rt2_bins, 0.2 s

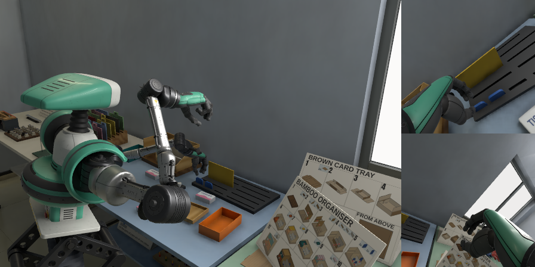R 399 -268 1255, 50 0 -87, 87 1 50, 18, tips 15 30 124, 24 63 125, 7 63 125, -10 41 66, -21 39 59. L 644 143 838, 6 2 -100, -97 -25 -7, 18, tips 15 -30 124, 24 -63 126, 7 -64 126, -10 -40 66, -22 -39 60. Base. Camera -198 -1226 1605, 50 80 -33, 85 -52 1

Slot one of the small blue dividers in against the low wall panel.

0 128 128 128 128 128 128 206 128 128 128 128 128 128 128 128 128 128 128 128 128 128 128 128 128 123 128 128 128 206 128 128 128 128 128 128 128 128 128 128 128 128 128 128 128 128 128 128
